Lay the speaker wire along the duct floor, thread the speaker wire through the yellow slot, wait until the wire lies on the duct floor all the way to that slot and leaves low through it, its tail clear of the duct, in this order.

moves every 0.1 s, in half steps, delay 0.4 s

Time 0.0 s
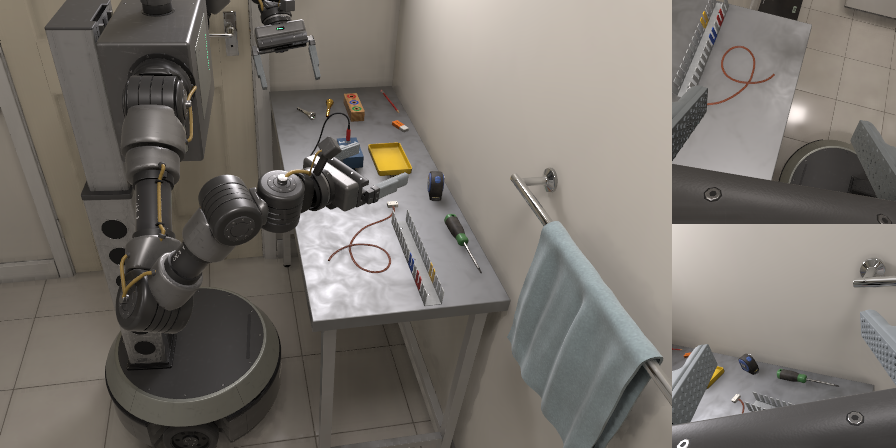C538 R525640466575507565565501424110e431681419 L480646555525573437404511474110e480577655

hold
B500500497
B500500488
B500500476
R498500498 B500500464
R496500496 B500500453
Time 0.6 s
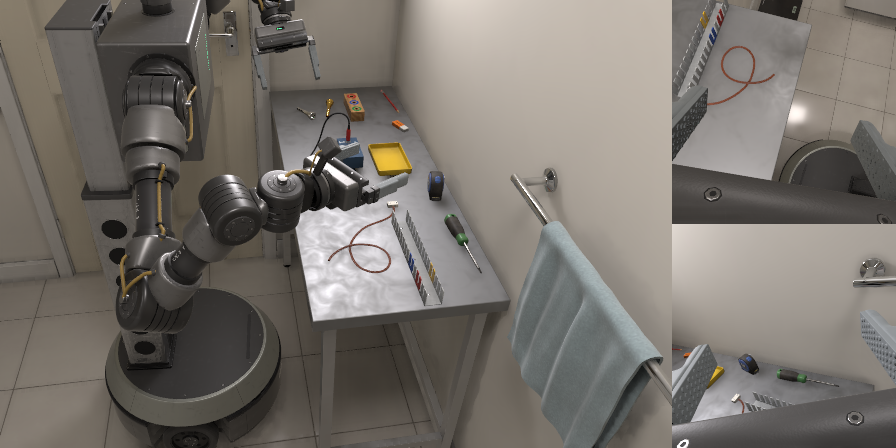C538 R524640466575507565565501424110e431681419 L480646555525573437404511474110e480577655

B500500444
R498500498 L498500498 B500500437
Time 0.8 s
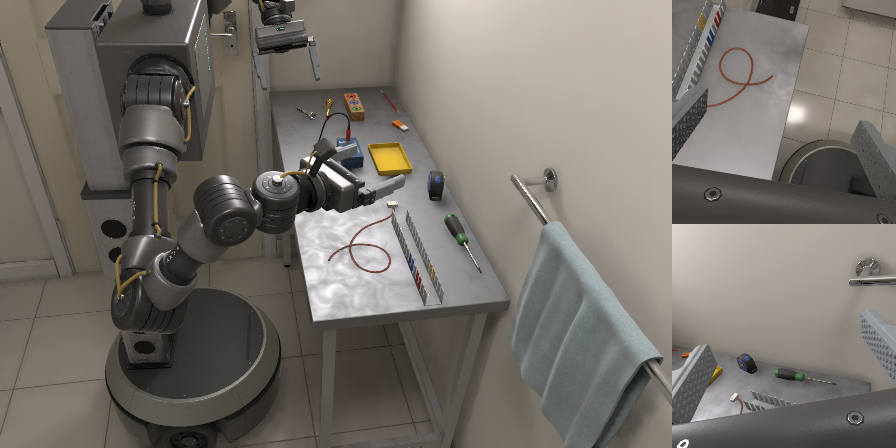C538 R521639462578507563563501422110e426681418 L480646552523573436403511478110e484577652

B500500431
B500500426
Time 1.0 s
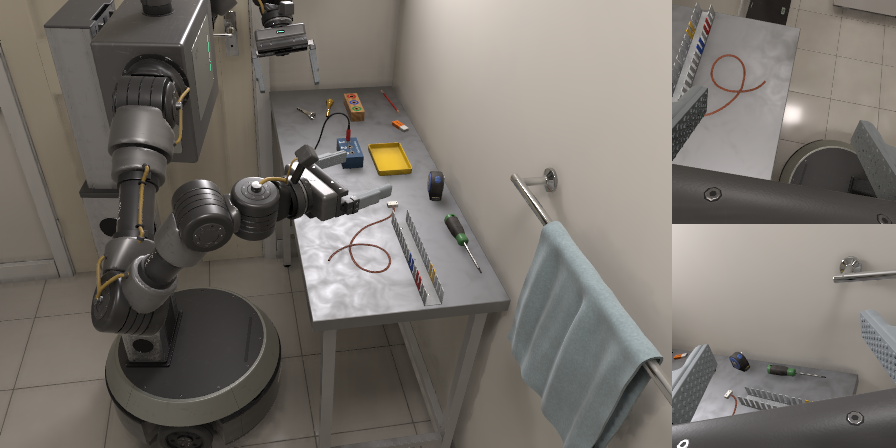C538 R513639453582507557557501418110e416681417 L479646546519573434402511485110e490577646

B500500424
B500500423
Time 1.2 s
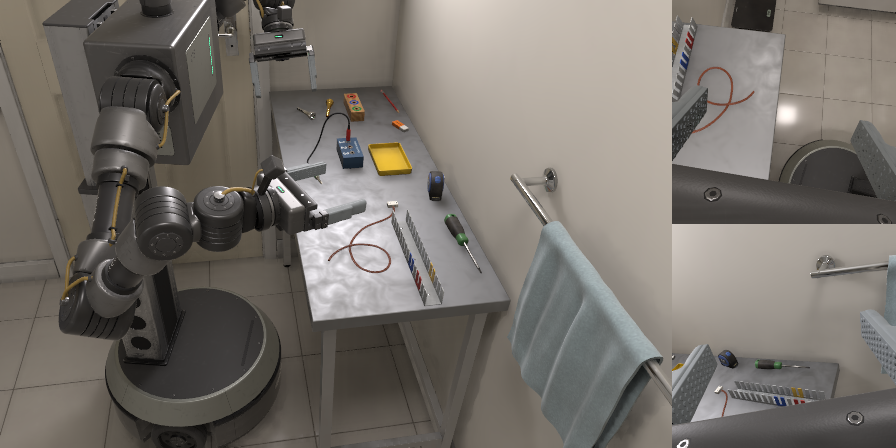C538 R505640445586507551551501414110e409681416 L478646540514573433401511492110e493577642

R498500500 B500500425
B500500429
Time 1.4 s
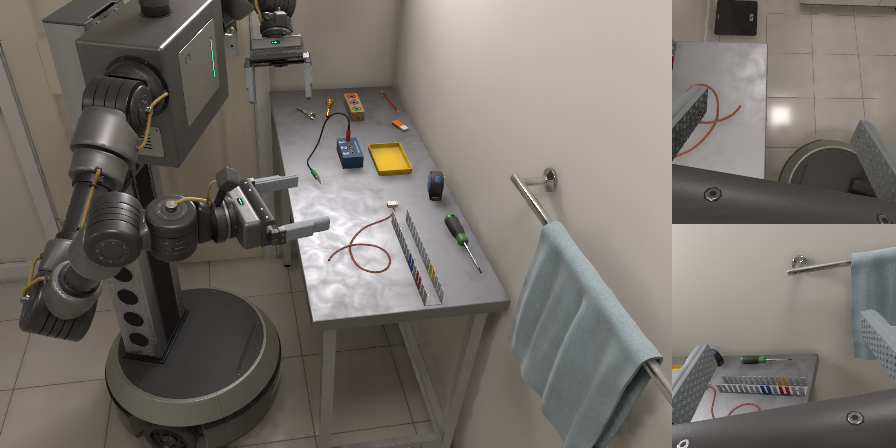C538 R488640431592507539539501408110e385681416 L474646529505573432401511505110e505577625

R500498502 B500500434
B500500440
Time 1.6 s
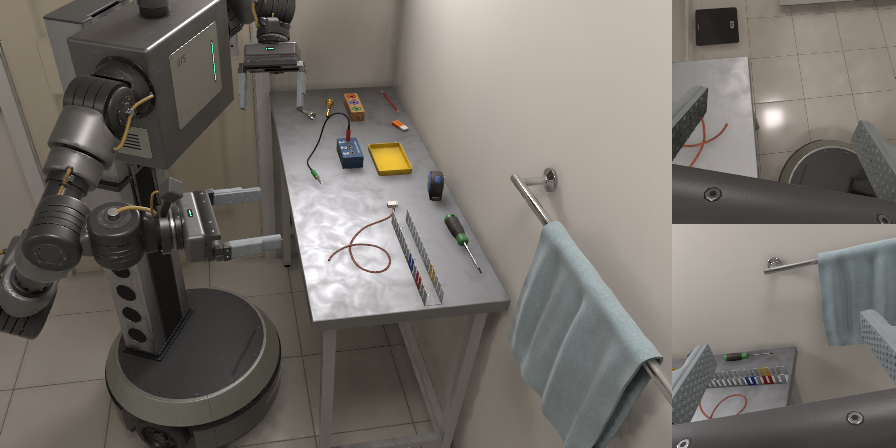C538 R476640423595507531531501405110e376681417 L470646523499573432402511514110e508577618

B500500450
R502500502 B500500460
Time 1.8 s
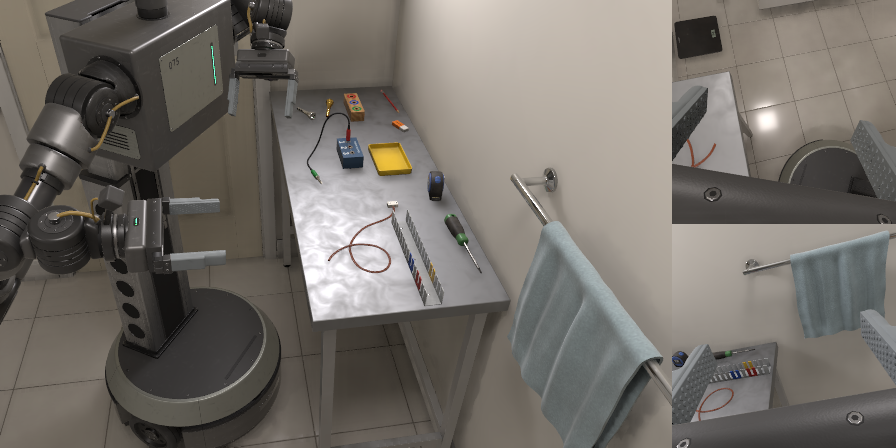C538 R459640415598507520520501402110e359681420 L465646514491573432404511525110e514577605

R504500502 B500500471
B500500482
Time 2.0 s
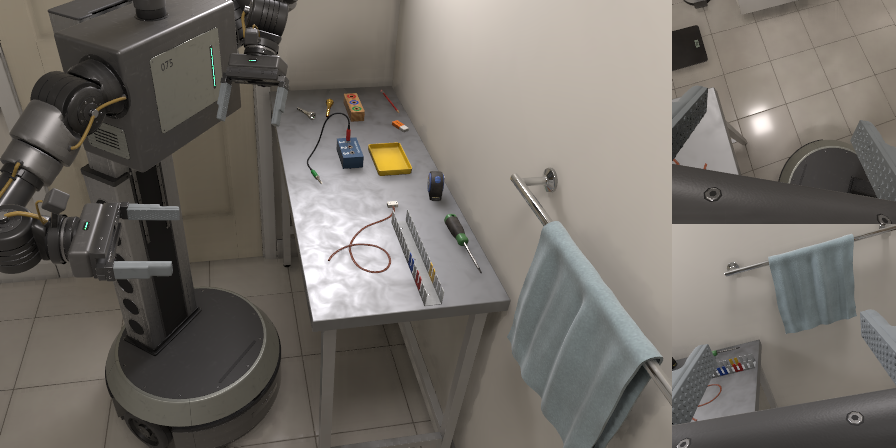C538 R444640410599507510510501401110e345681425 L460646508484573434407511535110e517577593

R504498502 B500500493
L504500502
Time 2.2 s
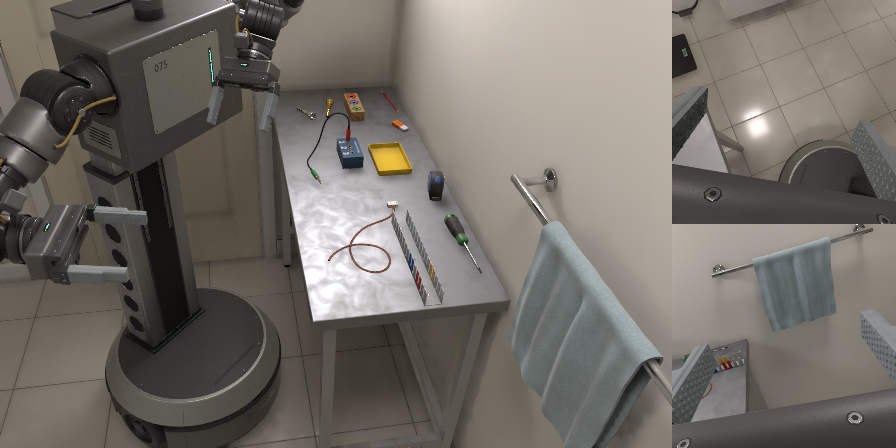C538 R431640406600507501501501400110e330681431 L455646503479573435410511542110e520577579

hold
R502500500
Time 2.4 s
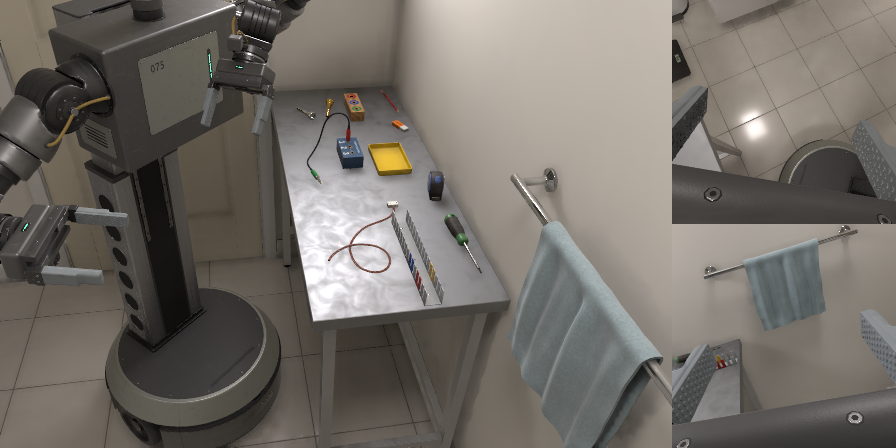C538 R426640405600507498498501400110e326681433 L453646501477573436411511545110e520577575

hold
hold
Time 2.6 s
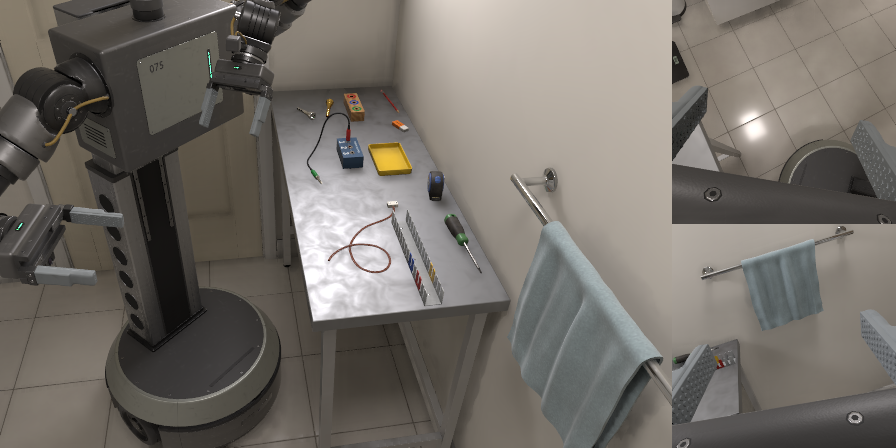C538 R426639405600507498498501400110e326681433 L453646501476573436412511545110e520577575

hold
hold
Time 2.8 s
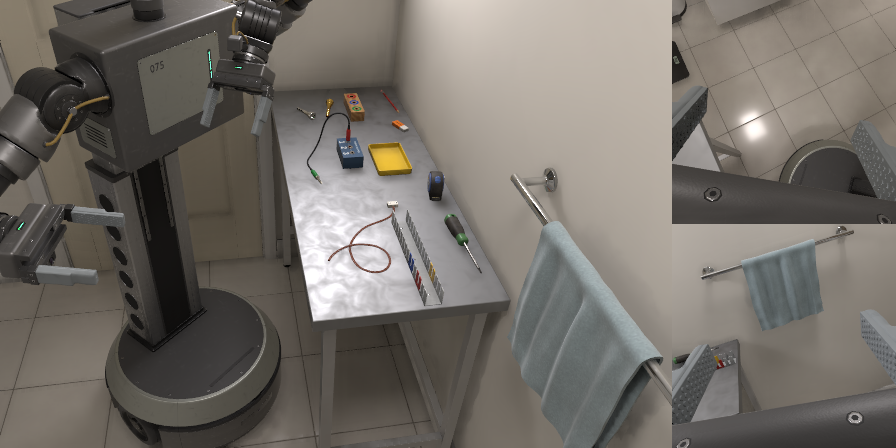C538 R426639405600507498498501400110e326681433 L453646501476573436412511545110e520577576

L506504500500496500500
L512510501500492500494
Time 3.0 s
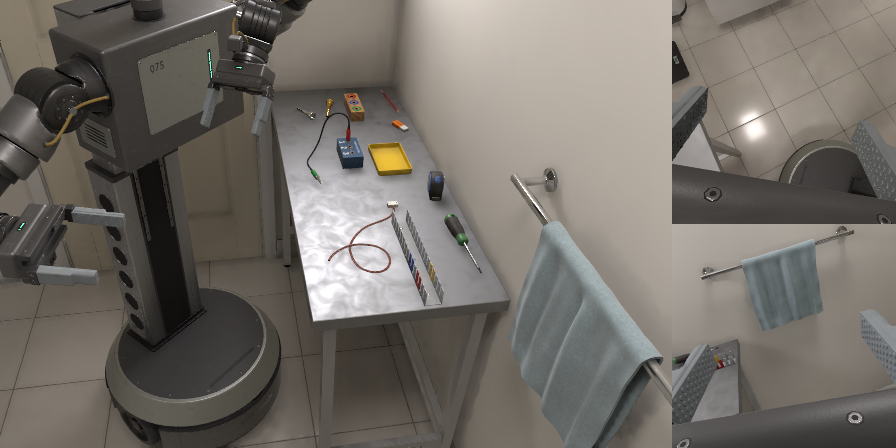C538 R426640405600507498498501400110e326681433 L453646501477573436412511545110e520577576

L520518499502488502500
L528528497502482502486
L540538498502474504500
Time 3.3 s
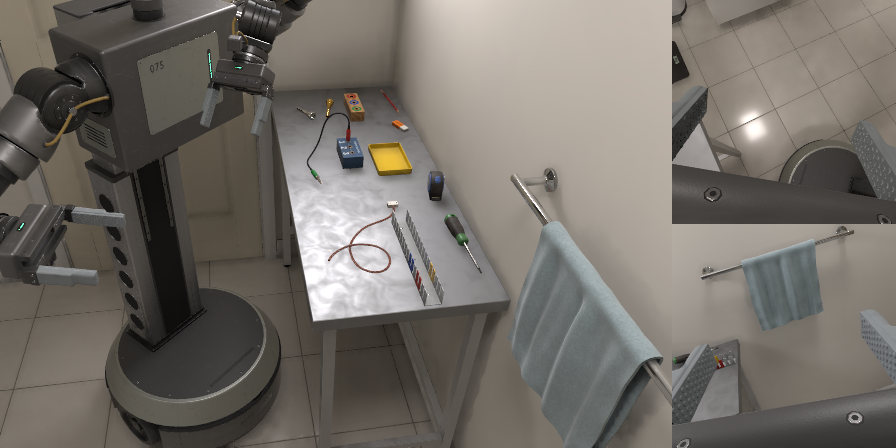C538 R426640405600507498498501400110e326681433 L453646501477573436411511545110e520577576

L548544498504470504492
L550546496504468504500
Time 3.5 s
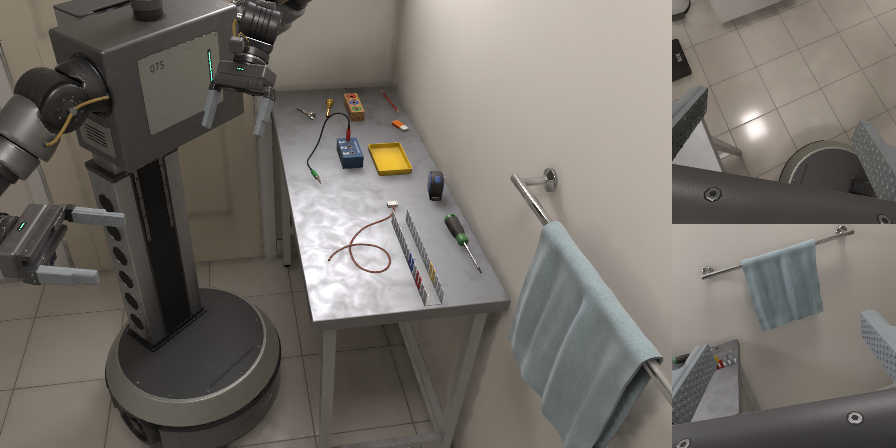C538 R426640405600507498498501400110e326681433 L455648501479573435410511542108e521578575

L552548496504466504492
L552550496504464502500
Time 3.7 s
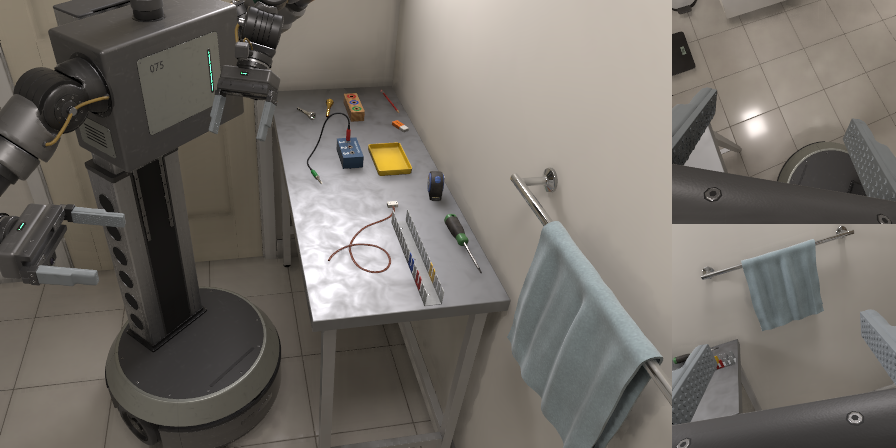C538 R426640405600507498498501400110e326681433 L459651501483573434407510535096e521579574

L552550498504464502492e489508469
L552550498502466504500e493512474
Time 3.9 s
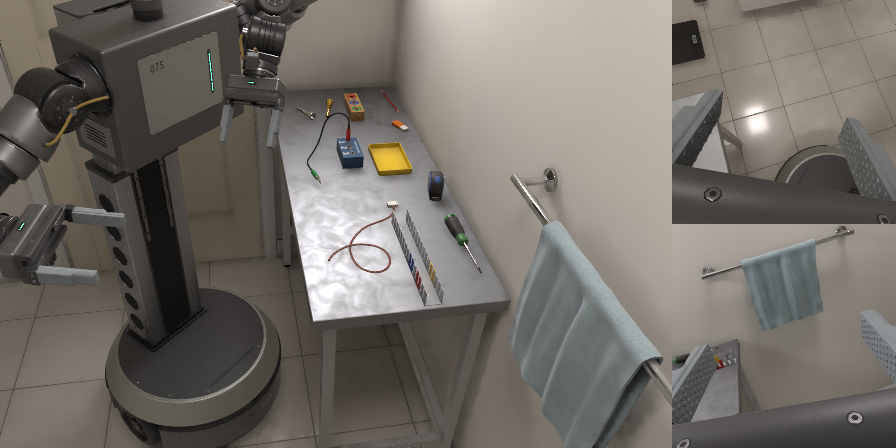C538 R426640405600507498498501400110e326681433 L464656500490574434403507523088e522581572

L554550499502466504492
L556550499504464504500
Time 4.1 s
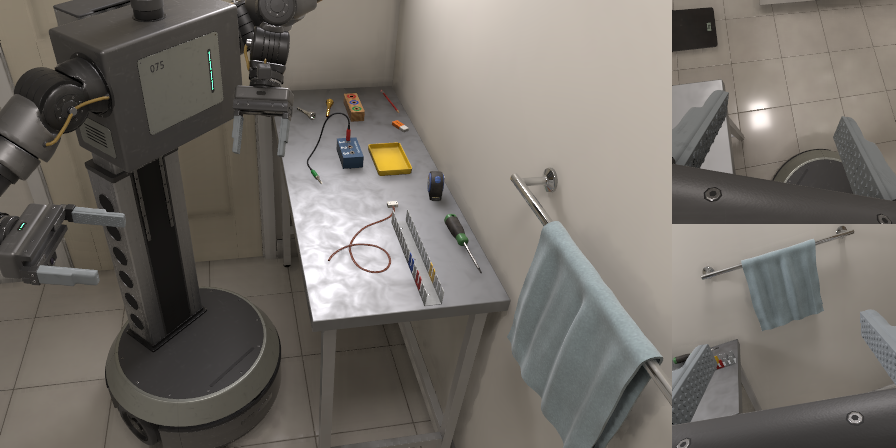C538 R426640405600507498498501400110e326681433 L468660500495575434401506514080e522582571

L554550501504466502492
L552550500504466502500
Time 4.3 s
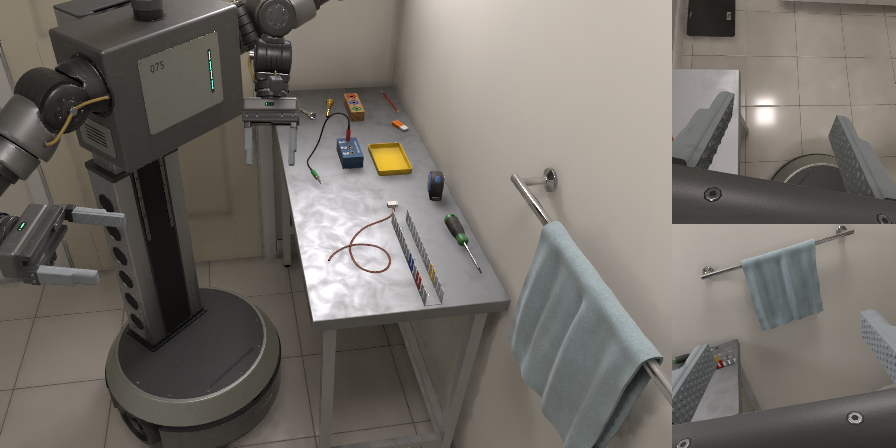C538 R426640405600507498498501400110e326681433 L474666500503576435400504500072e521583567

L550548500504466504492
L550548500504466504500
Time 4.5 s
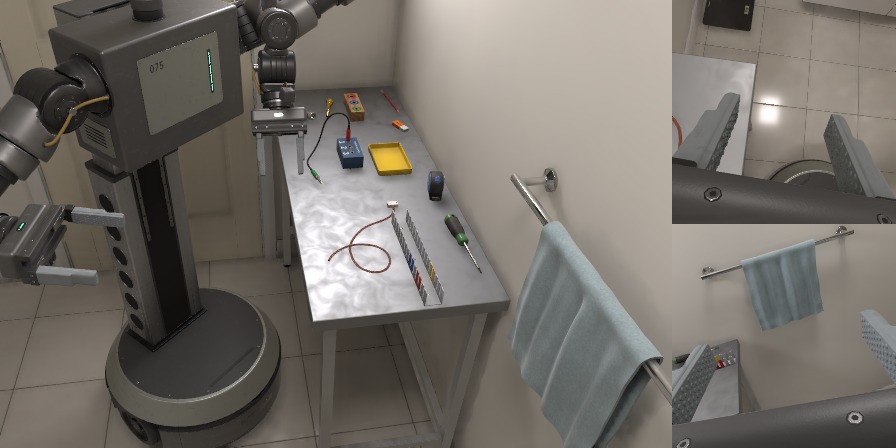C538 R426639405600507498498501400110e326681433 L481673499512577437401502484064e521587563

L552550500504464504492
L552552500504464504500
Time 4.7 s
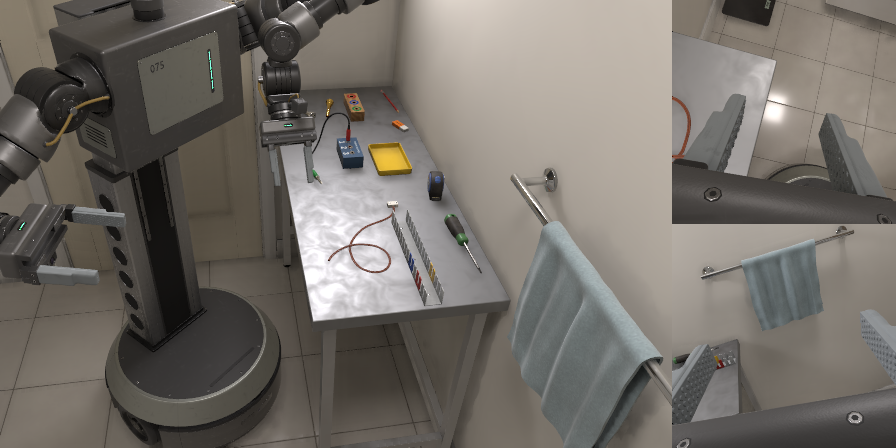C538 R426640405600507498498501400110e326681433 L487679499519578440404501471056e520589560

L552550500504466502493
L552548500504466502500
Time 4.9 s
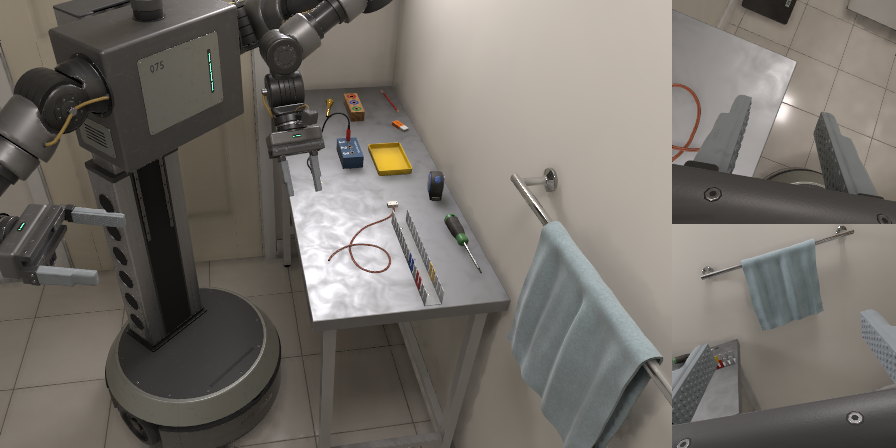C538 R426640405600507498498501400110e326681433 L493684499525579444409500459048e521593557

L552550502504466504495e501532482
L550550502504466504500
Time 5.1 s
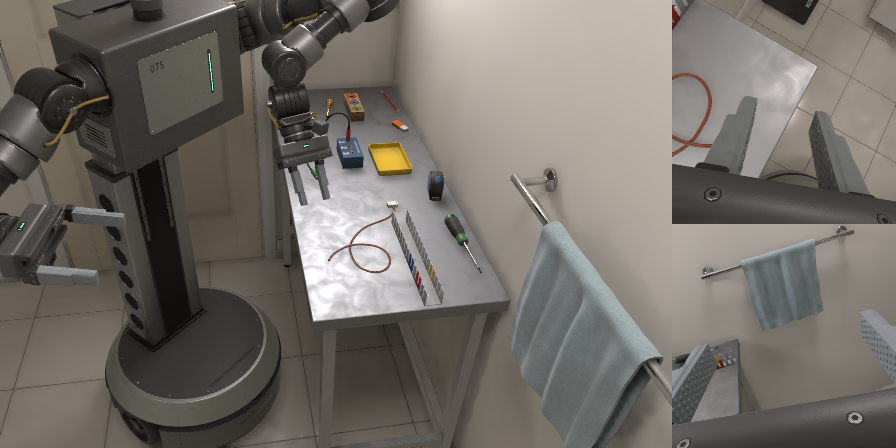C538 R426640405600507498498501400110e326681433 L499690499531580449415499447040e521597555

L550550502504466504500
L550550502502464504500
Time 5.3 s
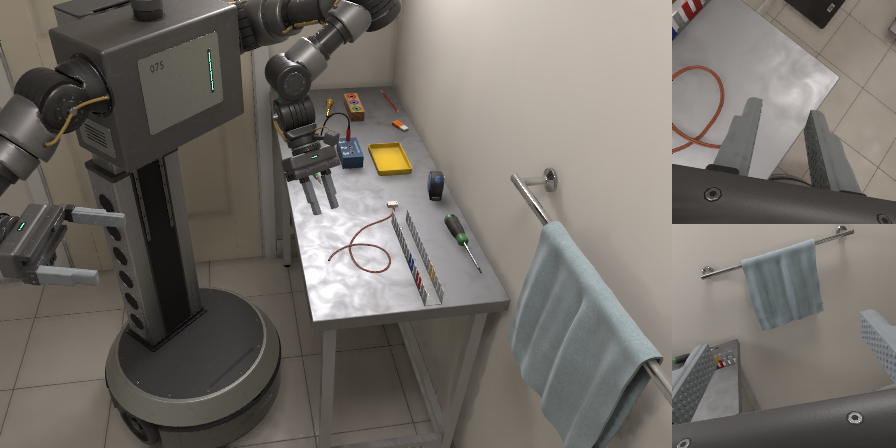C538 R426640405600507498498501400110e326681433 L503694499535581453421499439033e521599553

L550550502502464504500
L548548502504468504500
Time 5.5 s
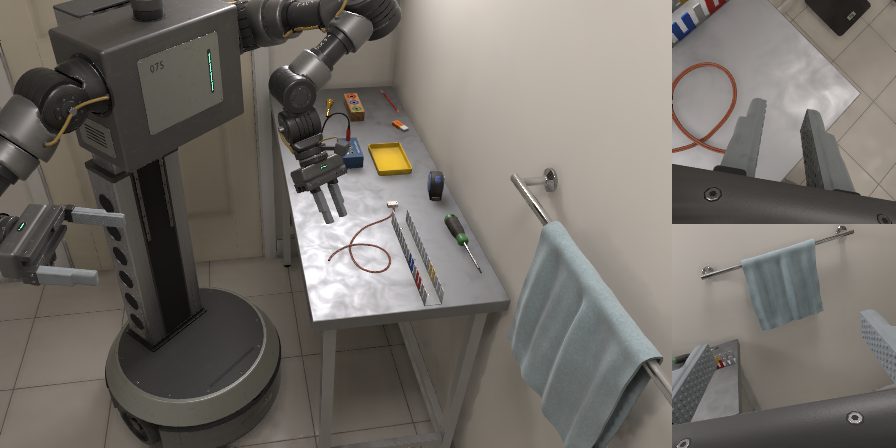C538 R426640405600507498498501400110e326681433 L509699499539582459429499429028e522602552

L544544502504470502497
L538538504502472502497
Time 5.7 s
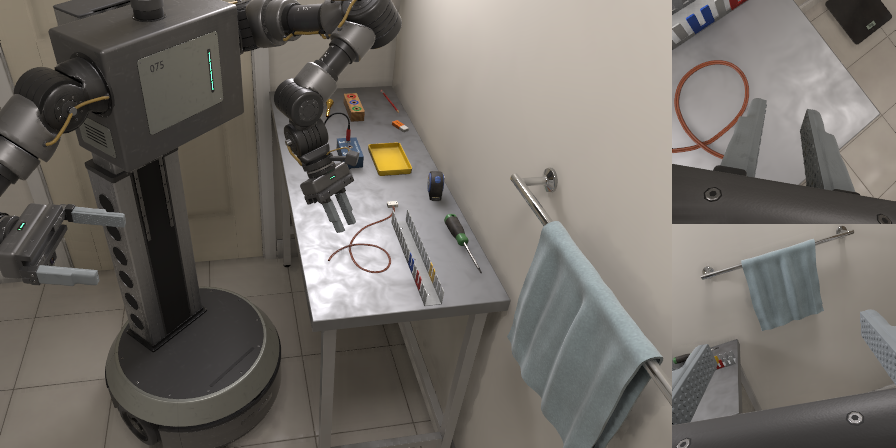C538 R426640405600507498498501400110e326681433 L516706500544584468442499419028e522609549

L530530503502478502500
L520520501502486502500
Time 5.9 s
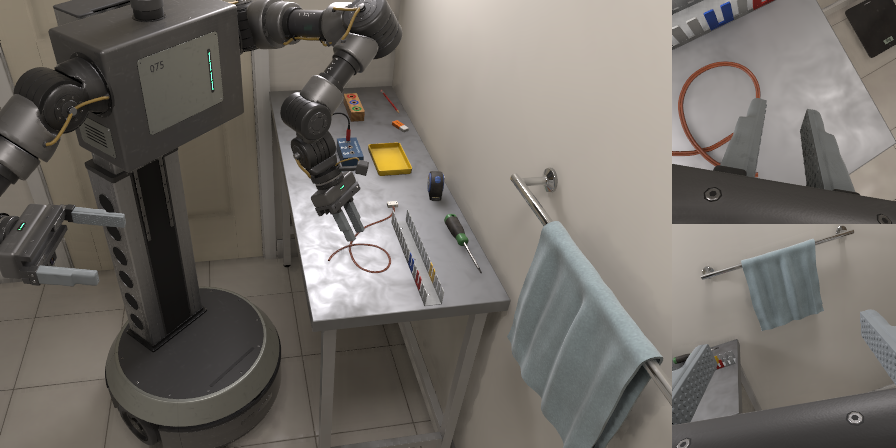C538 R426640405600507498498501400110e326681433 L521712500546585474453499412028e523614548

L512514501502490502500
hold
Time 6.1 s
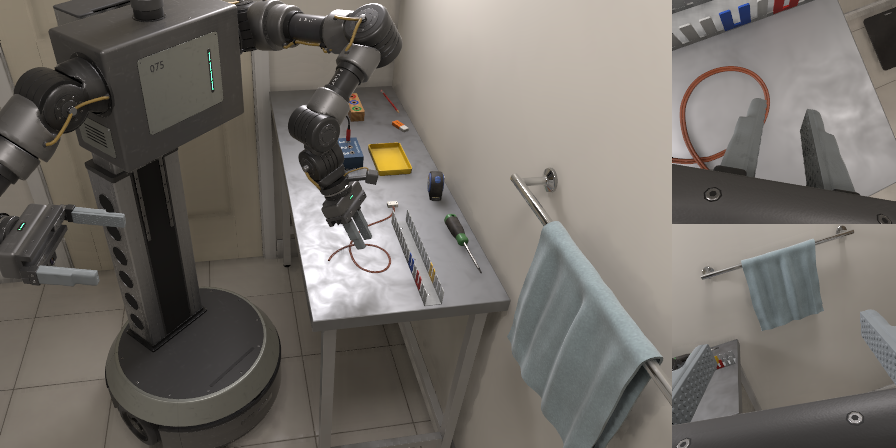C538 R426640405600507498498501400110e326681433 L526717500548586481464499407025e523618547

L502502500
L500500500
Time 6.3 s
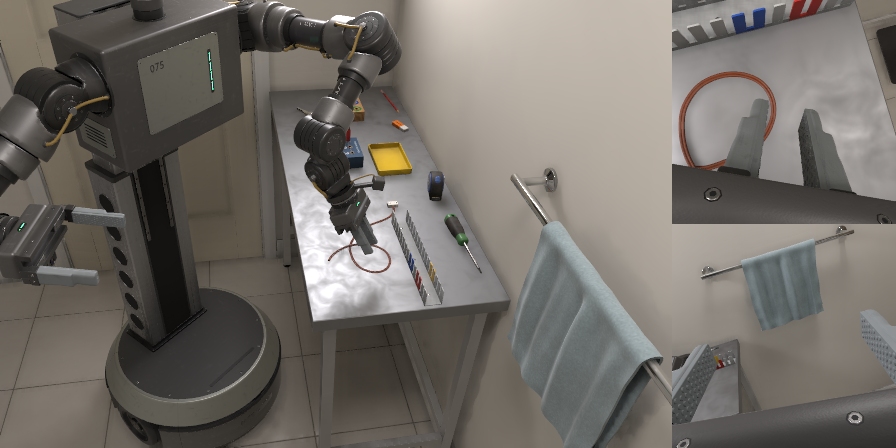C538 R426640405600507498498501400110e326681433 L529720500548586485471500404025e523620547

hold
L500500500
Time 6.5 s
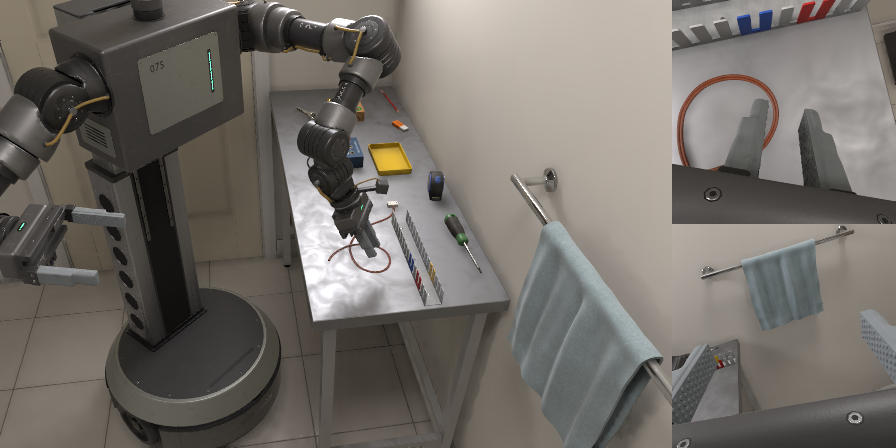C538 R426640405600507498498501400110e326681433 L530721500548587487473500404025e523621547

L500508500
L500518500
L498532500
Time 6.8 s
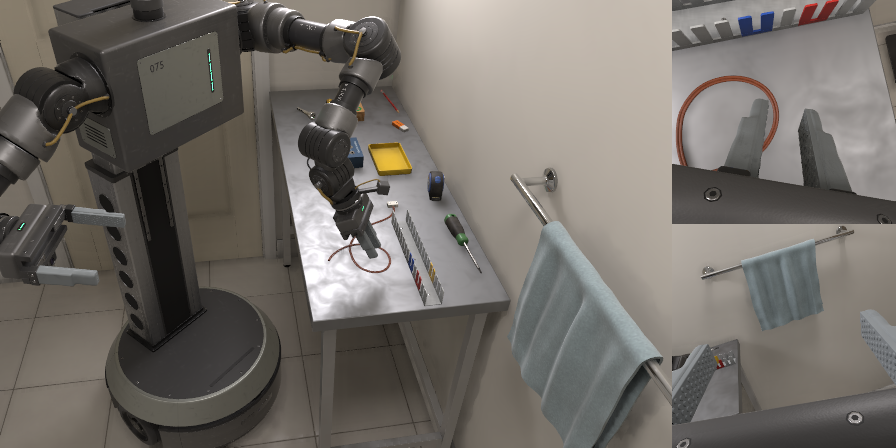C538 R426640405600507498498501400110e326681433 L530721500548587487474500403025e523621547

L500542500498500498500e494528490
L500544500e494532490
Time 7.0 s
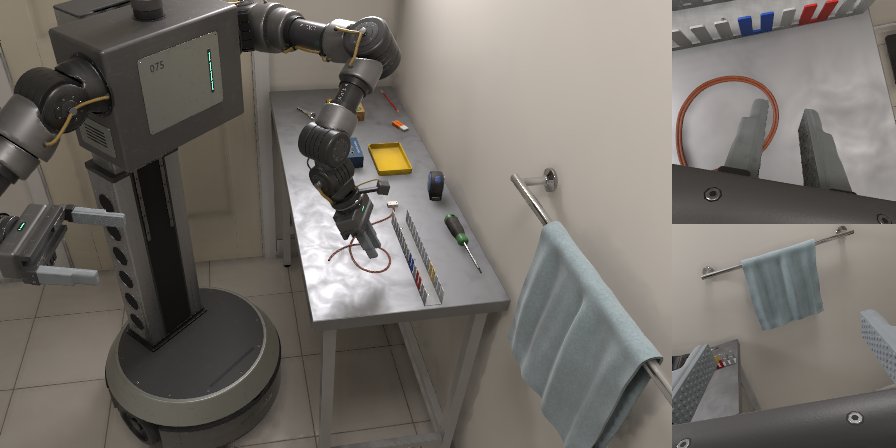C538 R426640405600507498498501400110e326681433 L530722500548587487474500403025e523622547

L500540500e502540498
L500528500e508538506
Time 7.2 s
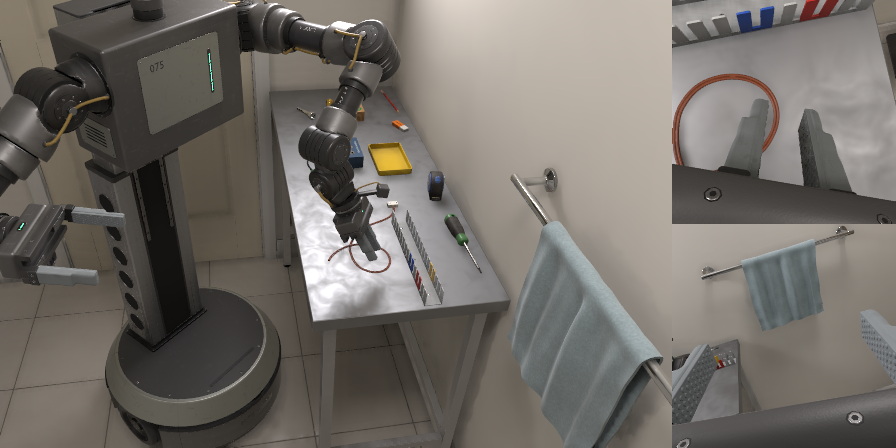C538 R426640405600507498498501400110e326681433 L530724500548587487474500403025e523623546

L500516502e508528508
L500508502
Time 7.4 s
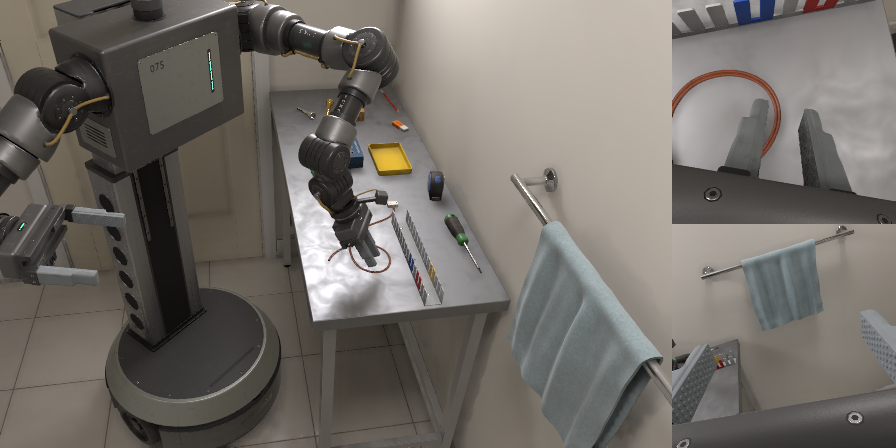C538 R426640405600507498498501400110e326681433 L530730500549586487474500403025e522628545

hold
L500498498
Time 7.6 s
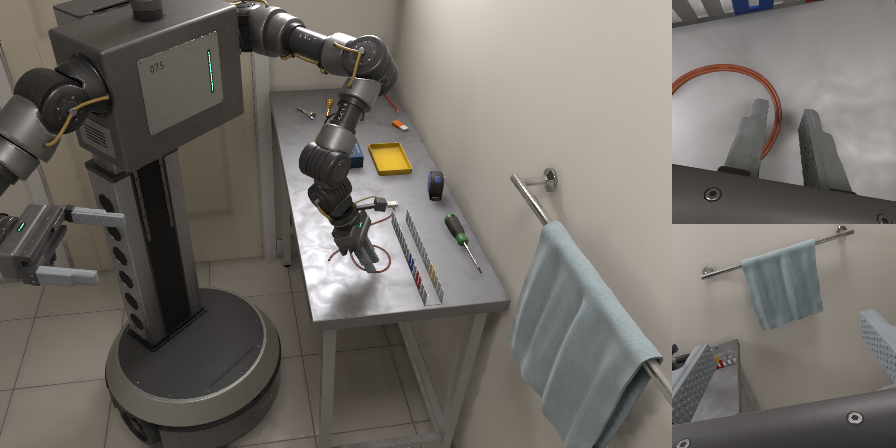C538 R426640405600507498498501400110e326681433 L530733500549586487474500403025e523630545

hold
hold
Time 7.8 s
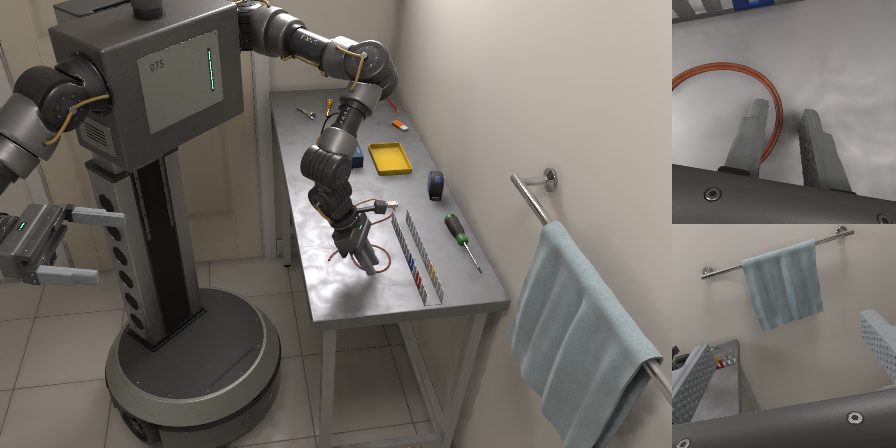C538 R426640405600507498498501400110e326681433 L530735500549586487474500403025e524634546

L500504502
L500510502500500502500
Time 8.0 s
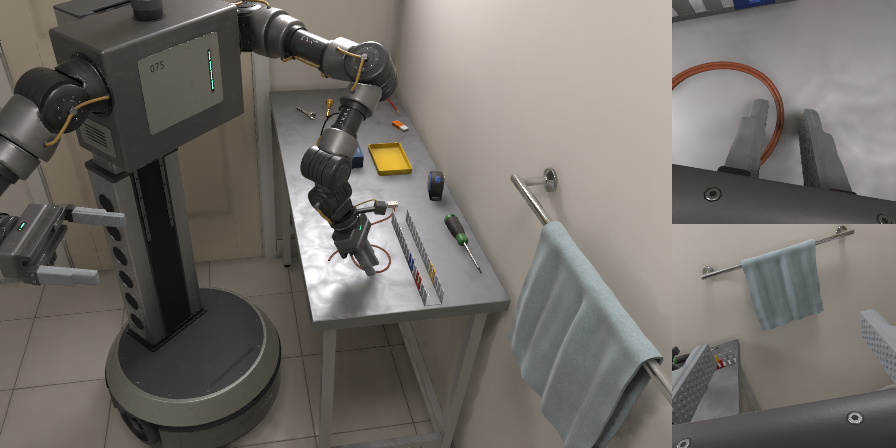C538 R426640405600507498498501400110e326681433 L530734500549586487474500403025e524634546

L500512500
L502512500
L500500500
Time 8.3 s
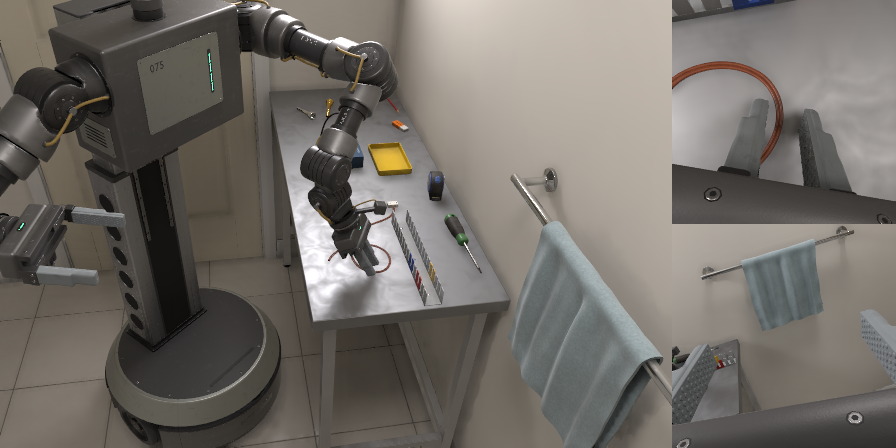C538 R426640405600507498498501400110e326681433 L530734500549586487474500403025e524634546

hold
hold
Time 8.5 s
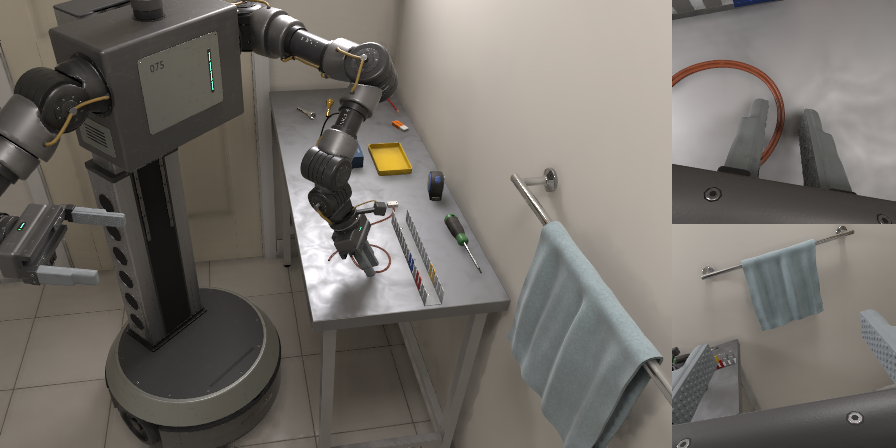C538 R426640405600507498498501400110e326681433 L530736500548587487474500403025e524635546

hold
hold
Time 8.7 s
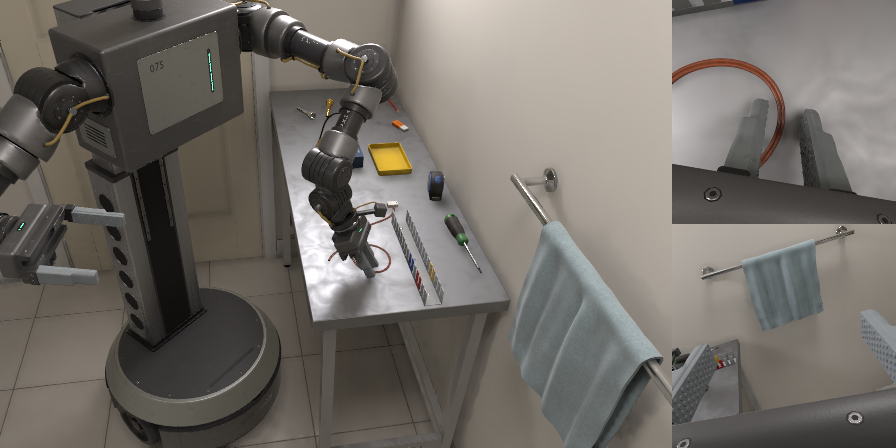C538 R426639405600507498498501400110e326681433 L530736500548587487474500403025e524635546

hold
L502500500500500500497
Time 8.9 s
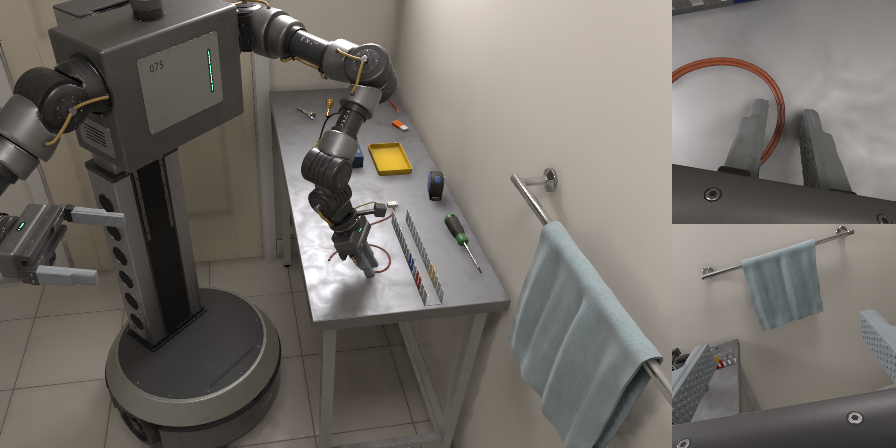C538 R426640405600507498498501400110e326681433 L530736500548587487474500403025e524635546

hold
L502500500500500500497
L500500500
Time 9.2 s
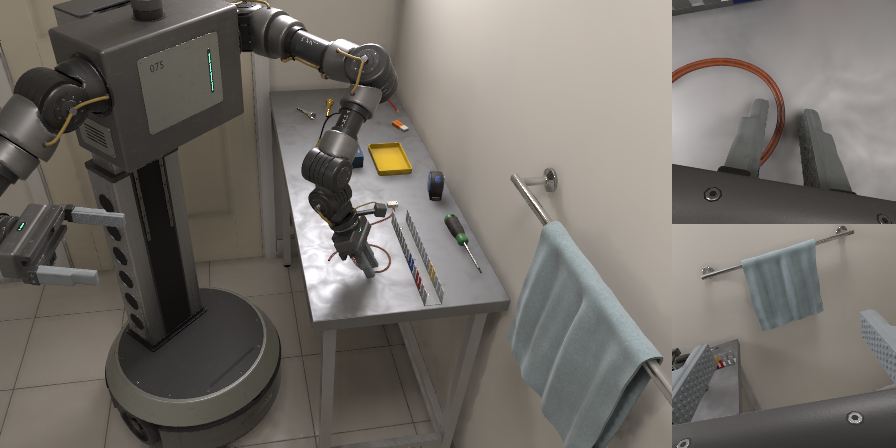C538 R426640405600507498498501400110e326681433 L530736500548587487474500403025e524635546

L500500500500500500497
hold
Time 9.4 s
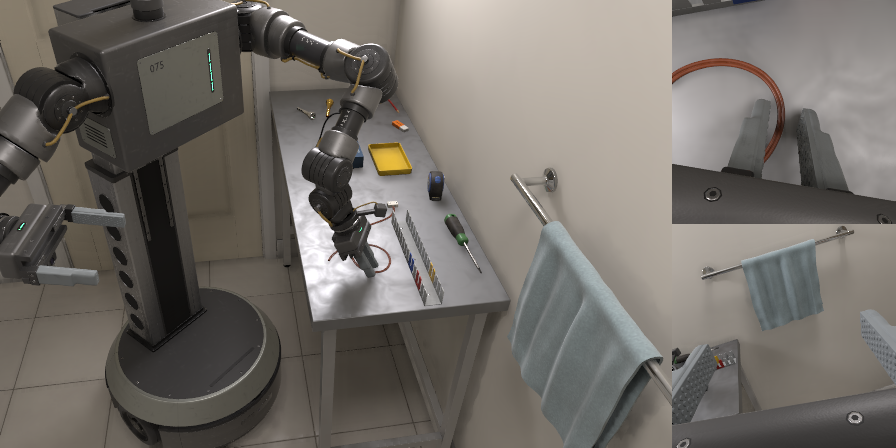C538 R426640405600507498498501400110e326681433 L530736500548587487474500403022e524635546

L500500500500500500497
hold
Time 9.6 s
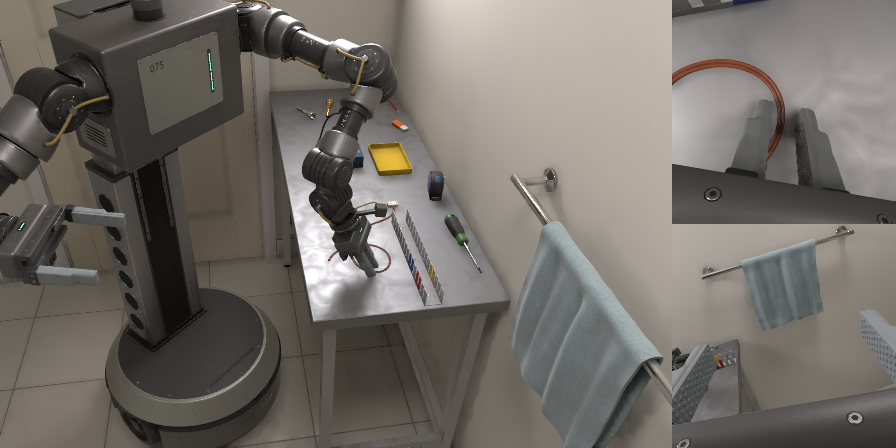C538 R426640405600507498498501400110e326681433 L530736500548587487474500403019e524635546

L500500500500500500497
hold
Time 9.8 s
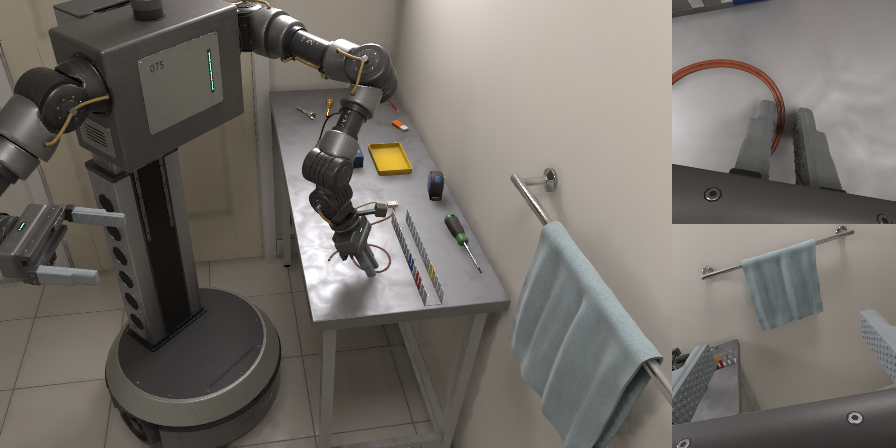C538 R426640405600507498498501400110e326681433 L530736500548587487474500403016e524635546

L500500500500500500497
hold
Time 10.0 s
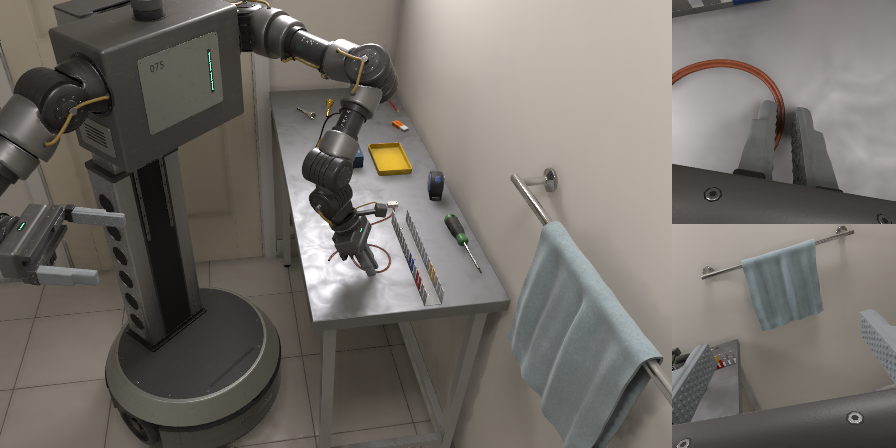C538 R426640405600507498498501400110e326681433 L530736500548587487474500403013e524635546

L500500500500500500497
hold
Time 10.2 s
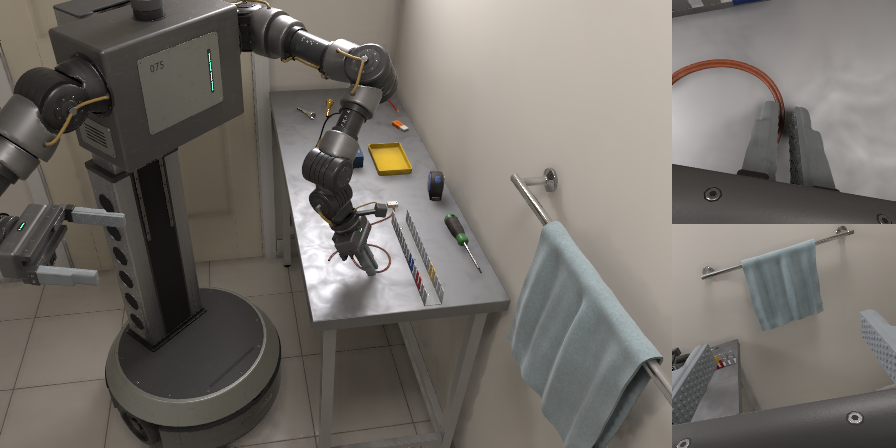C538 R426640405600507498498501400110e326681433 L530736500548587487474500403010e524635546

hold
hold
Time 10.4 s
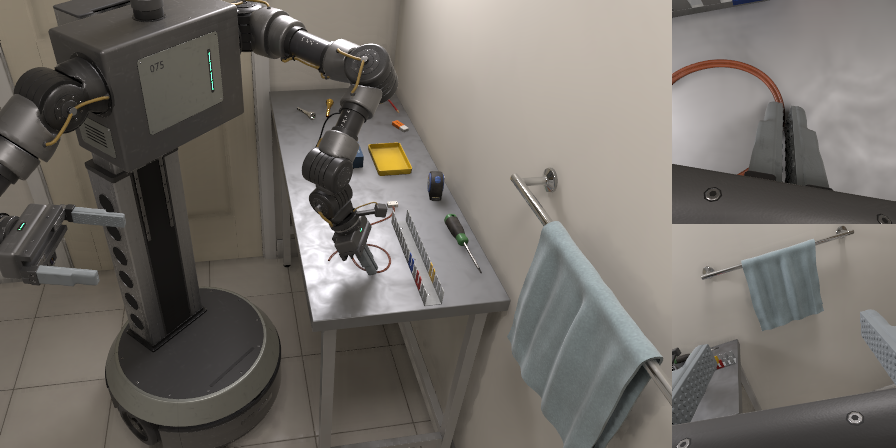C538 R426640405600507498498501400110e326681433 L530736500548587487474500403004e524635546

L500488504
L502474508500502498500
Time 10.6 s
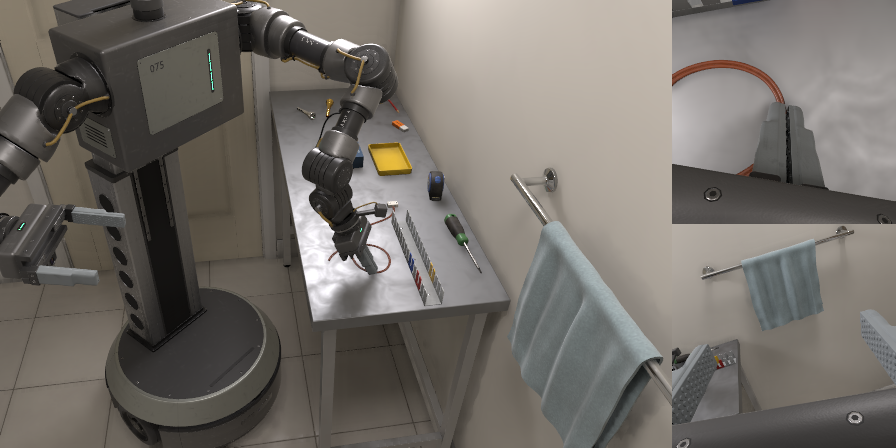C538 R426640405600507498498501400110e326681433 L530736500548587487474500403001e524635546

L505454514
L507436520500500498500
L511418529498502498500
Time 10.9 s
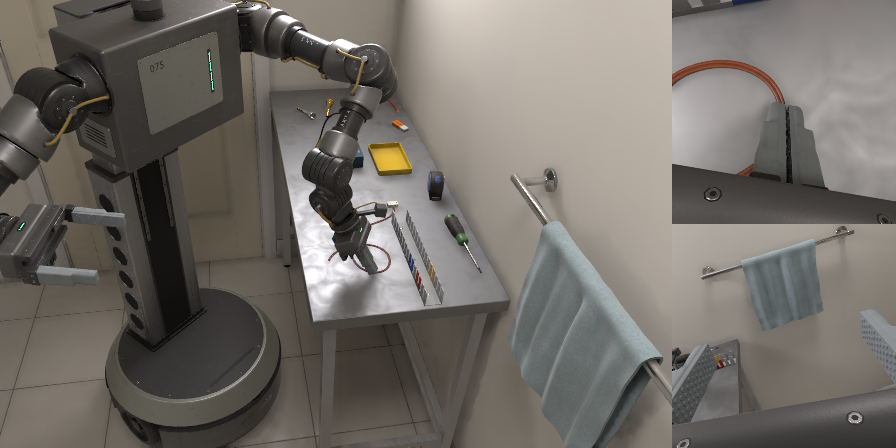C538 R426640405600507498498501400110e326681433 L530735500548587487474500403001e524635546

L512410539498504496500
L516406547498506496500e516418547
